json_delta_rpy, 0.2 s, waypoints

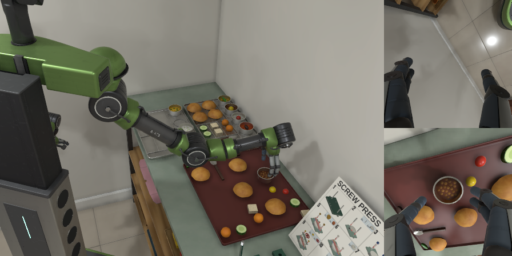R 413 -756 938, 1 0 -100, -89 -46 -1, 84, tips 0 -51 145, 12 50 147, -12 50 147. L 414 293 735, 37 7 -93, -93 11 -36, 126, tips 0 75 145, 12 -74 147, -12 -74 147. Base. Camera -820 -727 2002, 78 20 -59, 26 -96 3

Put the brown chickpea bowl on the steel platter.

{"right": {"position": {"x": -0.3, "y": 2.5, "z": -27.3}, "grip": 0.70, "thumb": {"thumb_x": 0.0, "thumb_y": -2.4, "thumb_z": 0.0}, "index": {"index_x": 0.0, "index_y": 1.6, "index_z": 0.0}, "middle": {"middle_x": 0.0, "middle_y": 1.7, "middle_z": 0.0}}, "left": {"position": {"x": 0.6, "y": 0.5, "z": -0.9}}, "base": {"forward": 0.3, "left": -0.2, "turn_left": 0.0}}
